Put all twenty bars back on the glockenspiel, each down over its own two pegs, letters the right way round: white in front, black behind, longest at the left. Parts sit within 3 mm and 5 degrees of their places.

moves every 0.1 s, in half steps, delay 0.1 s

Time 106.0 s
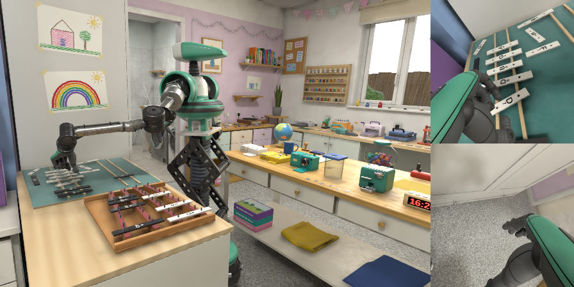C512 R416593732525597506407523528096t515488623i521606624m504606625r487607622l472604602e502575711 L350595524513598517582499442017t517476606i517431608m507457574r490460566l479461560e433535537

L485528505
L498518502
hold
hold
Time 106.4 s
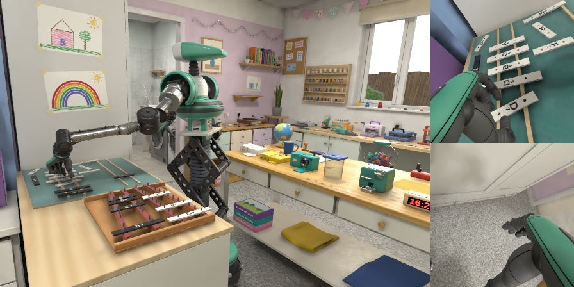C512 R416593732525597506407523528096t515488623i521606624m504606625r487607622l472604602e502575711 L346600526512598517583500444017t517476606i517431608m507457574r490460566l479461560e431536538

hold
L499508504
L498516510500498500500
L499526516
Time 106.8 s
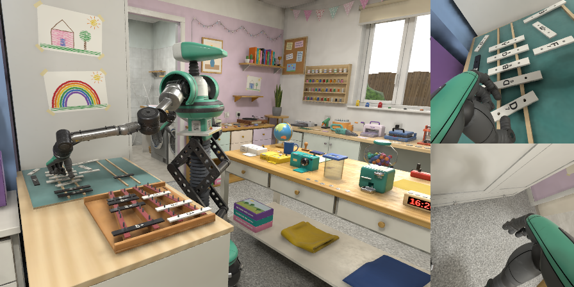C512 R416593732525597506407523528096t515488623i521606624m504606625r487607622l472604602e502575711 L346601526512598517583500444017t517476606i517431608m507457574r490460566l479461560e431537539

L498534518500498500500
L498530512
L499522504
hold
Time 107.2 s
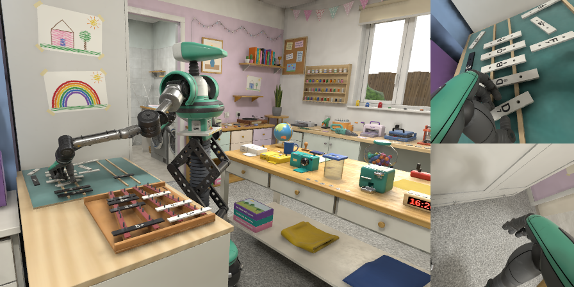C512 R416593732525597506407523528096t515488623i521606624m504606625r487607622l472604602e502575711 L346608529512598517583500445017t517476606i517431608m507457574r490460566l479461560e430540541

hold
hold
L500500502t500495500i500505500
hold
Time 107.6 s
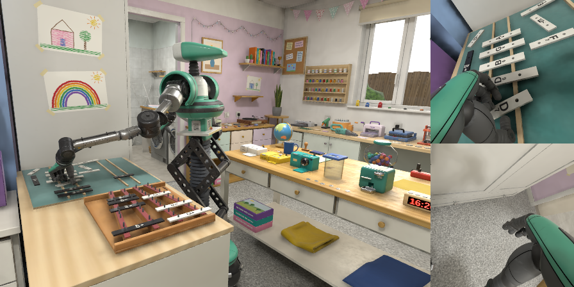C512 R416593732525597506407523528096t515488623i521606624m504606625r487607622l472604602e502575711 L346609529512598517583500445015t517475606i517432608m507457574r490460566l479461560e430540541

L500500500i501505500
Li501505500
Lt500499500i500505500
Lt500498500i500505500
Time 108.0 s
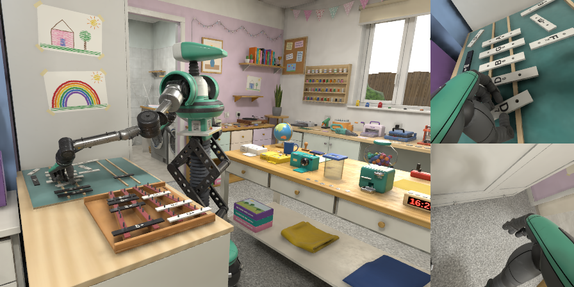C512 R416593732525597506407523528096t515488623i521606624m504606625r487607622l472604602e502575711 L346609529512598517583500445008t517471606i518438608m507457574r490460566l479461560e430540541

Lt500500499i500502499
Lt501496498i501504497m500500498r500499498l500499498
Lt501492496i502508495m500500497r500500497l501500497
Lt501491496m500500497r500500497l501500497
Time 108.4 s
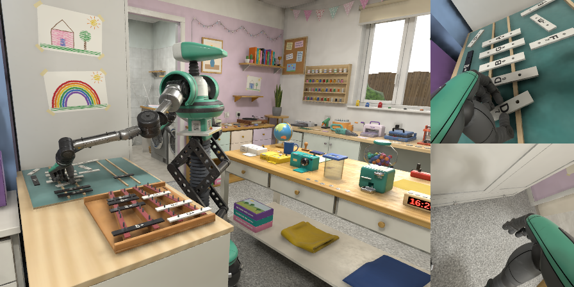C512 R416593732525597506407523528096t515488623i521606624m504606625r487607622l472604602e502575711 L346609529512598517583500445007t518470607i518438608m507457572r490460565l479461558e430540541

Lt501491496i502511495m500500497r500500497l501500497
Lm500500497r500500497
Lm500500497r500500497l500500498
Lt500491495m500500497r500500497l500500498
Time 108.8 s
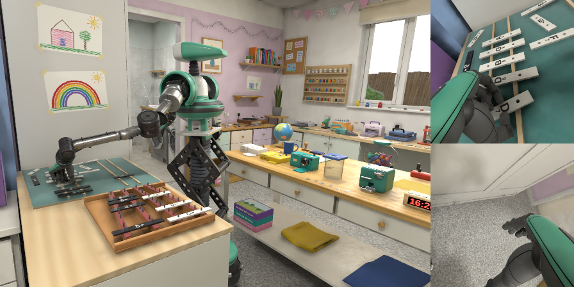C512 R416593732525597506407523528096t515488623i521606624m504606625r487607622l472604602e502575711 L346609529512598517583500445007t518470607i519439609m507457569r490460561l479461555e430540541

hold
L500494500m500500497r500499497l500499498
L500482500
L506462499500496500500
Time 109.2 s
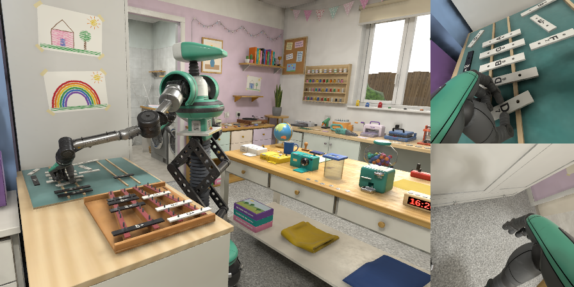C512 R416593732525597506407523528096t515488623i521606624m504606625r487607622l472604602e502575711 L346607529512598517583500445007t518470607i519438609m507456565r490459558l479460552e431540540

L517440497500488500500m500499498r500499499l500499499e549474471
L530438494502478500500e569476471
L539450489502470498500
L546468487502464498500m500499499r500499499l500499499
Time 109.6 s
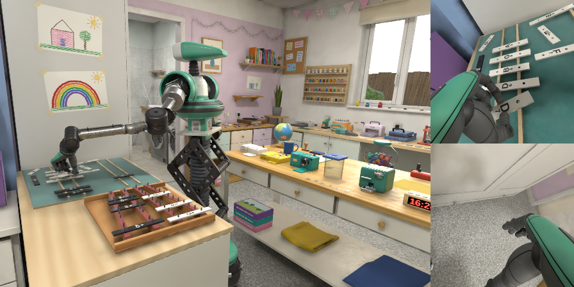C512 R416593732525597506407523528096t515488623i521606624m504606625r487607622l472604602e502575711 L352595527509598519591500458008t518470607i519438609m507456563r490459557l478459551e444536535

L546480485500464498500
L546490483500464498500
L546494483500462500500
L546498483502462500500
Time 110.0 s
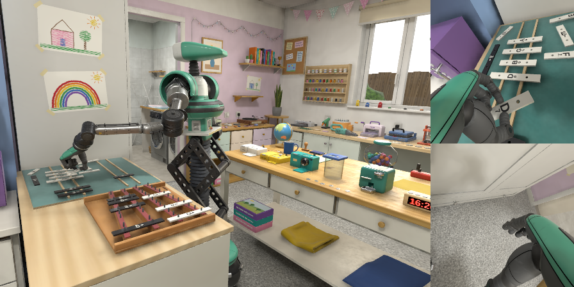C512 R416593732525597506407523528096t515488623i521606624m504606625r487607622l472604602e502575711 L361592524503598521599500485008t518470607i519438609m507455563r490458556l478458551e461538536

L546500485502464500500e565502513
L546500485500464498500e562498515
L546500483500464498500e558516528
L546500483500462500500e552528537
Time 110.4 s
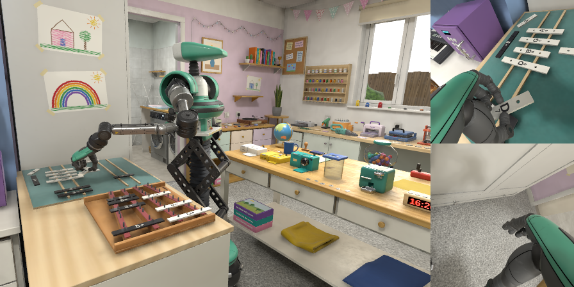C512 R416593732525597506407523528096t515488623i521606624m504606625r487607622l472604602e502575711 L371592520497598521599500513008t518470607i519438609m507455563r490458556l478458551e474540541

L546502485500462500500
L546500485500464500500e546520536
L546500483502464500500e538530544
L546500485502462498500e536528546
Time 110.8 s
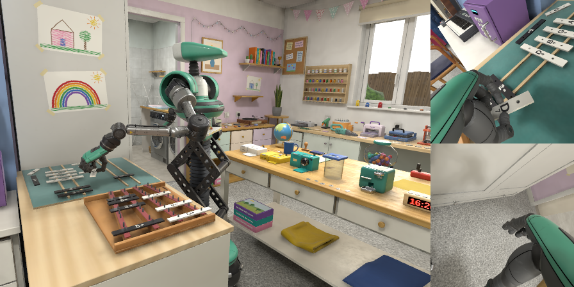C512 R416593732525597506407523528096t515488623i521606624m504606625r487607622l472604602e502575711 L381592517491598520592500540008t518470607i519438609m507455563r490458556l478458551e485546550

L546500485500462498500
L546502485500464500500
L546500485500464500500
L546500485500464498500
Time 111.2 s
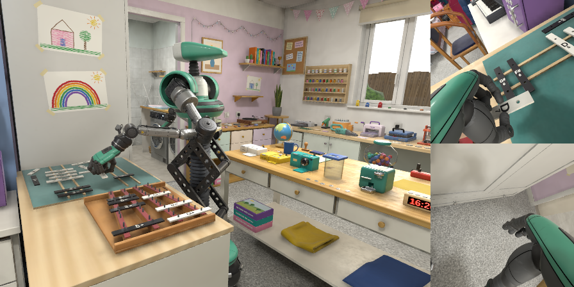C512 R416593732525597506407523528096t515488623i521606624m504606625r487607622l472604602e502575711 L391592513486597517577500564008t518470607i519438609m507455563r490458556l478458551e492549558

L546500485500462498500
L546500485500462500500
L546500485500464500500e520508535
L544500484500464500500e519502526
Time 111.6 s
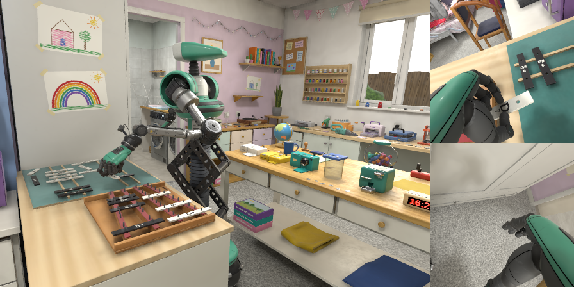C512 R416593732525597506407523528096t515488623i521606624m504606625r487607622l472604602e502575711 L401592510482597513556500583008t518470607i519438609m507455563r490458556l478458551e497551566

L544500484500462500500e515504527
L546500485500462500500
L546500485500464500500
L546500485500464498500
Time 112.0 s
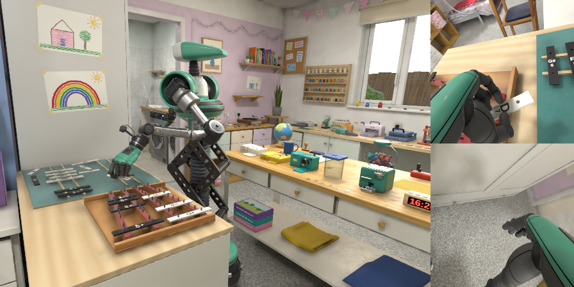C512 R416593732525597506407523528096t515488623i521606624m504606625r487607622l472604602e502575711 L411592506478597507531500595008t518470607i519438609m507455563r490458556l478458551e499553573

L546500485500462498500
L544500484500462500500
L544500484500462500500
L544500484500462500500
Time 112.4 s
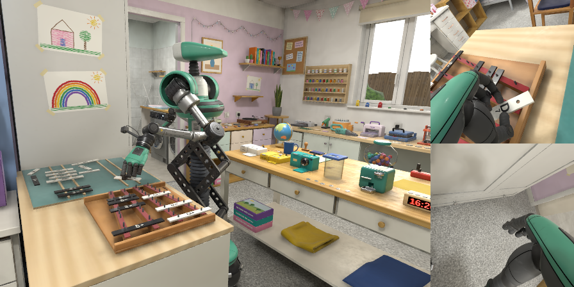C512 R416593732525597506407523528096t515488623i521606624m504606625r487607622l472604602e502575711 L420592503477597501503500600008t518470607i519438609m507455563r490458556l478458551e499556579

L546500485500464500500e500506512
L544500486500464500500e513490498
L546500487500462500500e509490496
L544500484500462500500
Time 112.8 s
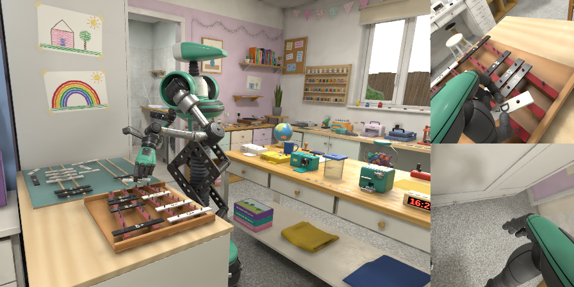C512 R416593732525597506407523528096t515488623i521606624m504606625r487607622l472604602e502575711 L429592500478597495479500598008t518470607i519438609m507455563r490458556l478458551e500556581

L544502484502464500500e498500498
L544504484502464498500e499498496
L544504484500462498500e492506498
L537506487500466500500e489510502
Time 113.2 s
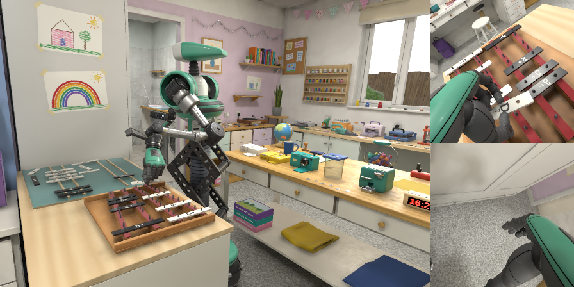C512 R416592732525597506407522528096t515488623i521606624m504606625r487607622l472604602e502575711 L440593496480597489450500586008t518470607i519438609m507455563r490458556l478458551e499557581

L531510490500474500500
L520510494500484500500
hold
hold
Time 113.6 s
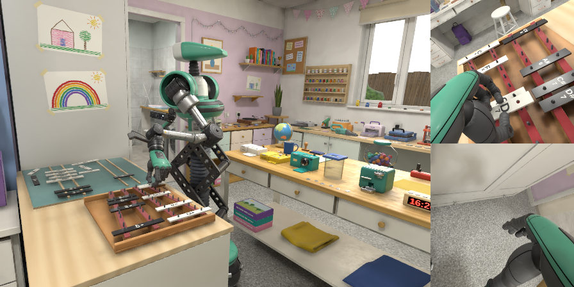C512 R416593732525597506407523528096t515488623i521606624m504606625r487607622l472604602e502575711 L444595495481597486439499579008t518470607i519438609m507455563r490458556l478458551e498558582

hold
L500508500500500498500e505496495
L502518502499500496500e507492493
L502518502e509488494
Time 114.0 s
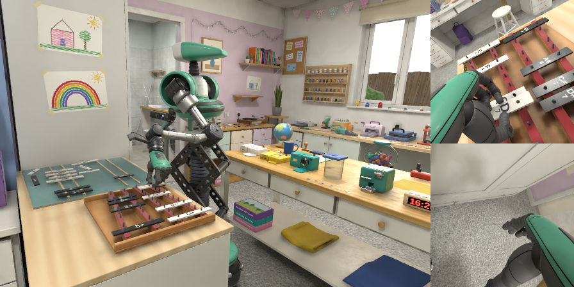C512 R416593732525597506407523528096t515488623i521606624m504606625r487607622l472604602e502575711 L445597495483598486439501579008t518470607i519438609m507455563r490458556l478458551e499557581

L500512500500500500500e509488494
L500510500e505494495
L500510500e500500498
L500510500
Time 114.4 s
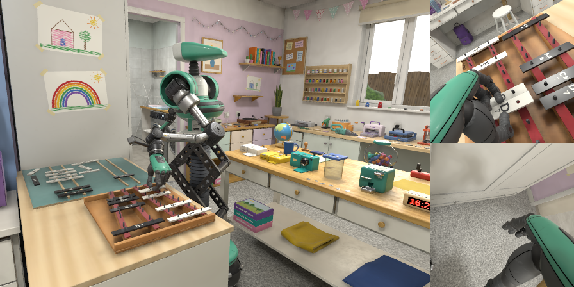C512 R416593732525597506407523528096t515488623i521606624m504606625r487607622l472604602e502575711 L445599495483598486439501579008t518470607i519438609m507455563r490458556l478458551e500556580

L500508500
L500510500
L500510500t500493497i501509496r500499500
Lt500498499i500503499
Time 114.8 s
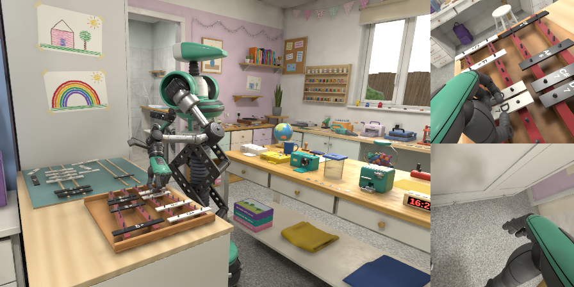C512 R416593732525597506407523528096t515488623i521606624m504606625r487607622l472604602e502575711 L445601495483598486439501579008t518470607i519439609m507455563r490458556l478458551e499556581

L500500500t500501500i500499500r500501500
Lt500502500i500498500r500501500
Lt500503501i500497500
Lt500505500i500494500m500501503r500501502l500501501
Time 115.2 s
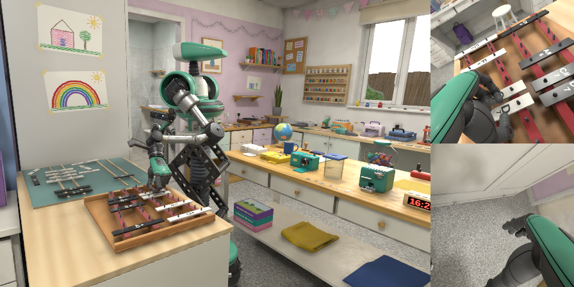C512 R416593732525597506407523528096t515488623i521606624m504606625r487607622l472604602e502575711 L445601495483598486439501579011t517472607i518437609m507455563r490458556l478458551e499556581

Lt500502499i499495499m500501506r500503503l501503503
Li499497499r500501506l500501504
Lm500500506l500501503
Lm499500505r500500503l501501506
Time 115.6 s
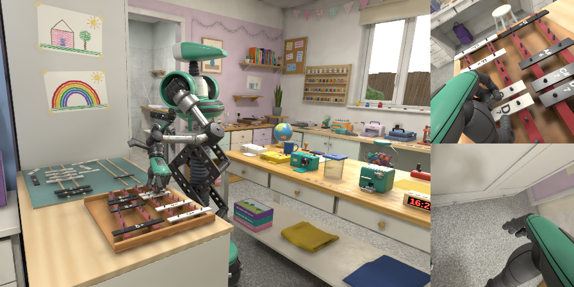C512 R416593732525597506407523528096t515488623i521606624m504606625r487607622l472604602e502575711 L445601495483598486439501579015t518474607i517432608m507456569r491460562l478460554e499556581

Lm499501505r500500502
Lr500500502
Lr500500502
L500498500t500502500i500499500r499500502
L500486500
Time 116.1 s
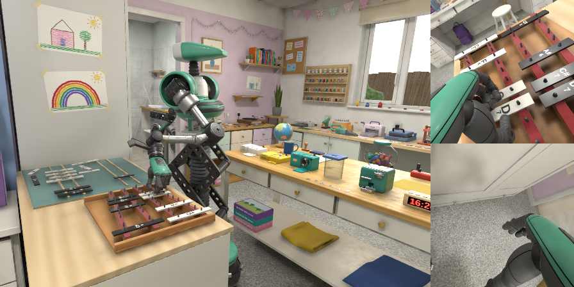C512 R416593732525597506407523528096t515488623i521606624m504606625r487607622l472604602e502575711 L445601495483598486439501579014t518474606i517432608m506457574r491460565l479461559e499556581

L495474503
L480460520500506500500
L460454539500514500500
L440466557500522500500e501494496
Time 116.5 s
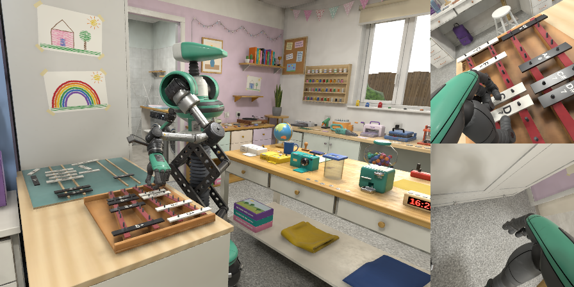C512 R416593732525597506407523528096t515488623i521606624m504606625r487607622l472604602e502575711 L442595498483598487441501581016t518476606i517431608m506457574r490460566l479461559e500556580

L425484569500526498500e499500496
L420494572500528500500e491504496
L418498571502528500500e487510495
L418498571502528500500e482512490
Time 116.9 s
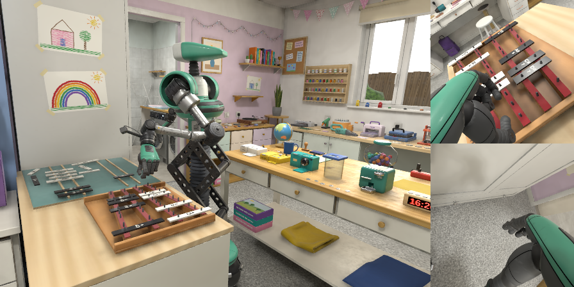C512 R416593732525597506407523528096t515488623i521606624m504606625r487607622l472604602e502575711 L426591512481598490458501591017t518476606i517431608m506457574r490460566l479461559e499557579

L418500573502528500500e479510482
L418500573500528500500e482496458
L420500572500528500500e473504462
L420500572502528500500
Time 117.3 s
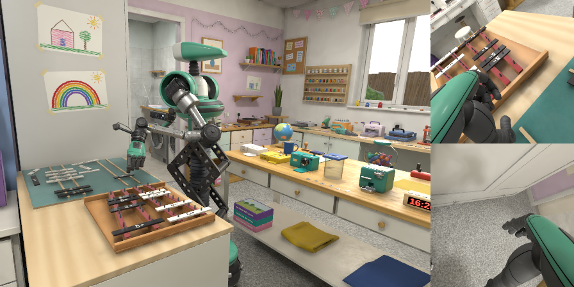C512 R416593732525597506407523528096t515488623i521606624m504606625r487607622l472604602e502575711 L408591528480598494478501597017t518476606i517431608m506457574r490460566l479461559e494558573

L418500573502528500500
L418498573500528500500
L420498572500528500500e442518474
L421500570502528500500e436516475
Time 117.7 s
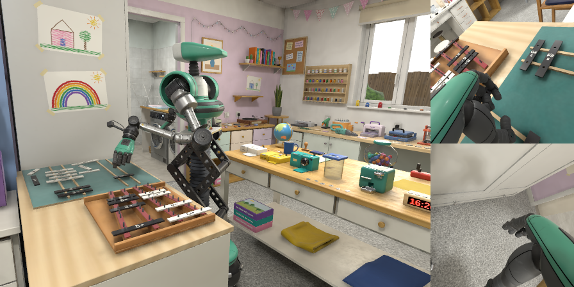C512 R416593732525597506407523528096t515488623i521606624m504606625r487607622l472604602e502575711 L390591544479598499498501600017t518476606i517431608m506457574r490460566l479461559e482563568

L419500569502528500500e431516480
L418498571502528500500e425516485
L418498573502528500500e424514491
L418500573502528500500e423514497
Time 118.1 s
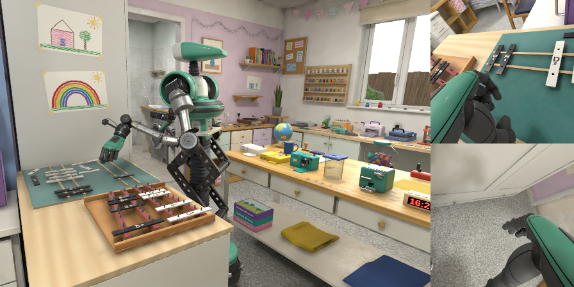C512 R416593732525597506407523528096t515488623i521606624m504606625r487607622l472604602e502575711 L372591560480598504519500598017t518476606i517431608m506457574r490460566l479461559e466566565

L418500571500528500500e422510501
L420500572500528500500e422508505
L418498571502528500500e422506511
L418506571502528500500e425504518
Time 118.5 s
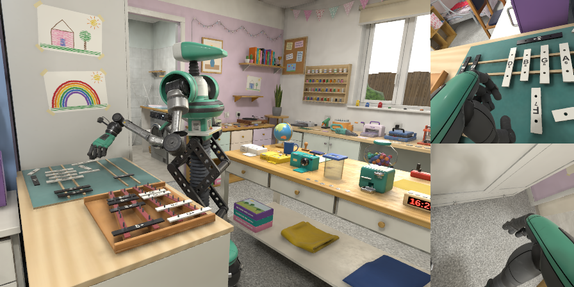C512 R416593732525597506407523528096t515488623i521606624m504606625r487607622l472604602e502575711 L355591576481598507539501592017t518476606i517431608m506457574r490460566l479461559e448568566

L421516568502526500500e434502522
L436538556502522502500e455504522
L453554542502516502500e476506520
L473550523e491506513
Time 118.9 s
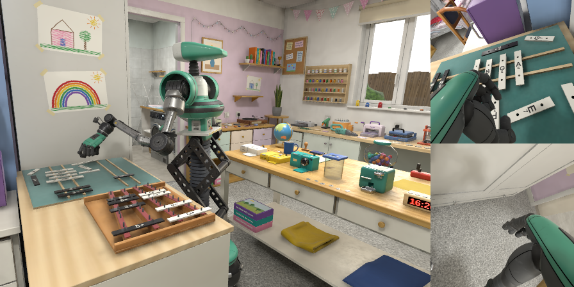C512 R416593732525597506407523528096t515488623i521606624m504606625r487607622l472604602e502575711 L339597589483598511555500584017t518476606i517431608m506457574r490460566l479461559e437569570

L490534508502504500500
L500520502
hold
hold
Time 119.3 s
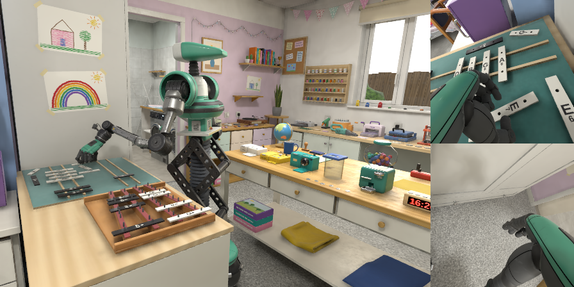C512 R416593732525597506407523528096t515488623i521606624m504606625r487607622l472604602e502575711 L337603591484598512557500582017t518476606i517431608m506457574r490460566l479461559e437569571

hold
L496504501
L490510500
L484520501500500502500
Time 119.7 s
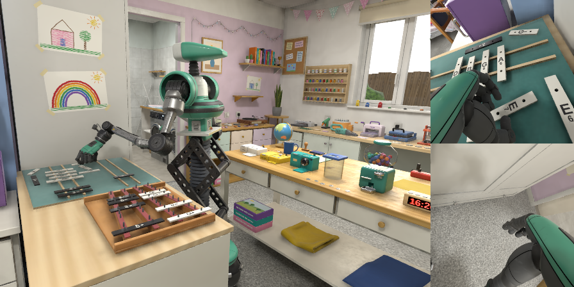C512 R416593732525597506407523528096t515488623i521606624m504606625r487607622l472604602e502575711 L336605591483598512557500582017t518476606i517431608m506457574r490460566l479461559e436569571

L483526503
L489524502
L496516501
hold
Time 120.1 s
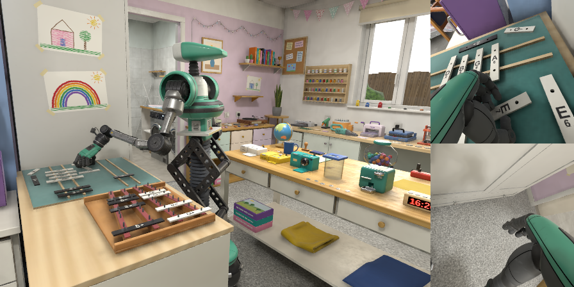C512 R416593732525597506407523528096t515488623i521606624m504606625r487607622l472604602e502575711 L334609592483598512557500582017t518476606i517431608m506457574r490460566l479461559e435570573

L500502500
hold
Lt500495500i500505500
hold
Li500505500
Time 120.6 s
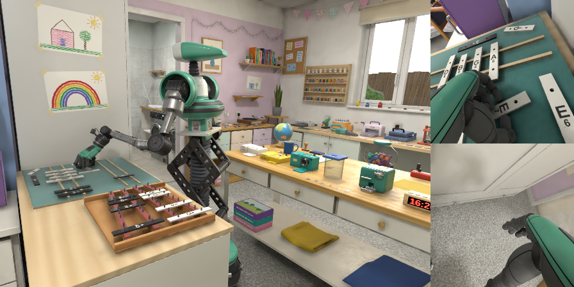C512 R416593732525597506407523528096t515488623i521606624m504606625r487607622l472604602e502575711 L334610592483598512557500582011t518472607i517434608m506457574r490460566l479461559e435570573

Lt500498500i501505500
Li501506500
Lt500498500i501506500
Lt500500499i500502499
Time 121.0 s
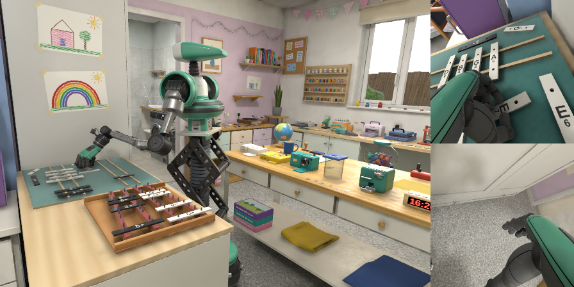C512 R416593732525597506407523528096t515488623i521606624m504606625r487607622l472604602e502575711 L334610592482598512557500582008t518471607i518439609m506457574r490460566l479461559e435570573

Lt500496498i500504497m500500498r500499499l500499499
Lt500492496i501507495m501500497r500500497l500500497
Lt501491496i502509495m501500497l501500497
Lt501490496i502511495m500500497r500500497l501500497
Lm500500497r500500497
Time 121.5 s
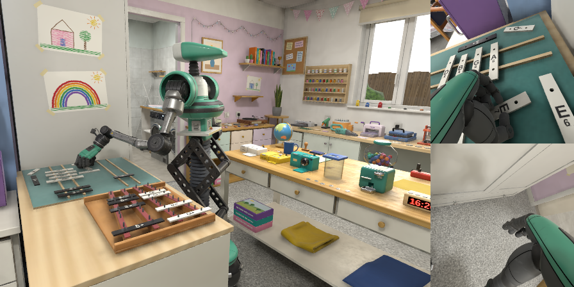C512 R416593732525597506407523528096t515488623i521606624m504606625r487607622l472604602e502575711 L334610592483598512557500582007t518470607i518438608m507457571r490460563l479461557e435570573

Lm500500497l500500498
Lt501490495m500500497r500499497l500500498
hold
L500494500i502511494m500500497r500499497l500499498
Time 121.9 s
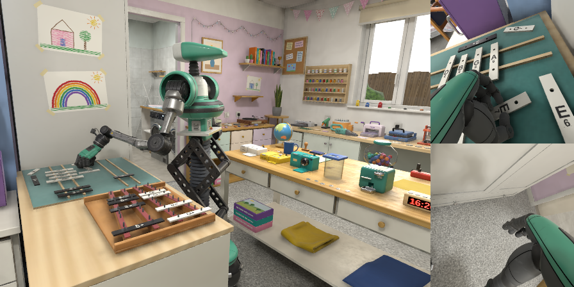C512 R416593732525597506407523528096t515488623i521606624m504606625r487607622l472604602e502575711 L334610592483598512557500582007t518470607i518439609m506457567r490460559l479461554e435570573

L500482500
L503460496
L512436490500498500500m500499498r500499499l500499499
L529428477500490500500
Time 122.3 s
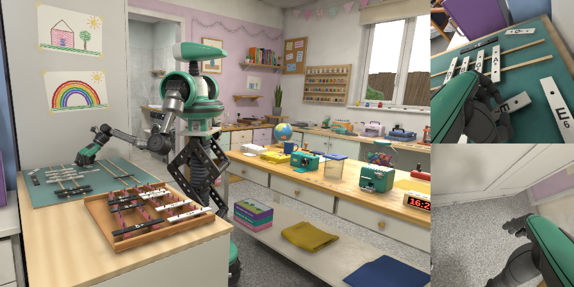C512 R416593732525597506407523528096t515488623i521606624m504606625r487607622l472604602e502575711 L334604591482598512557500582007t518470607i518439609m506457564r490459557l478460552e435569572

L549436459500482500500e526494475
L566456444500478500500m500499499r500499499l500499499
L578478436500474498500
L581492431500472498500
